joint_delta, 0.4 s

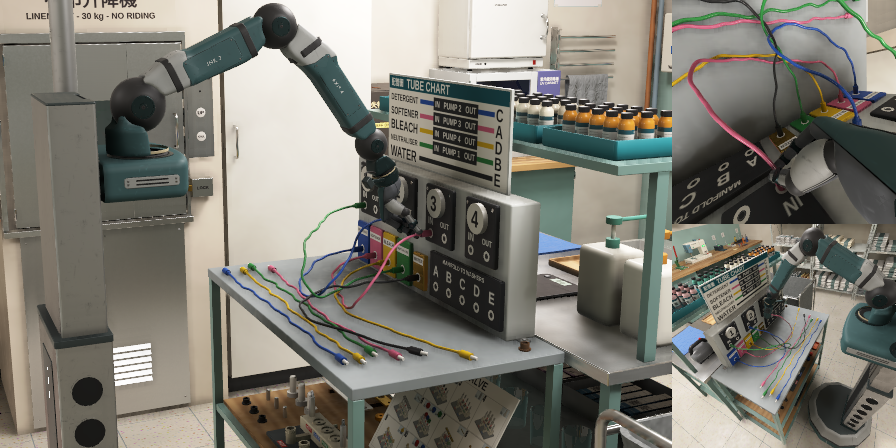R joints 2 56 89 9 -113, 693 -58 179, 54 -57 -62, 0 74 -68, 0, tips 16 36 124, 17 53 126, 7 44 63. Torso joints 880. Camera -388 -2023 707, 40 89 -22, 91 -41 0

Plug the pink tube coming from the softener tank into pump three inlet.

R501501500499499503t500494500i499510499m500500508
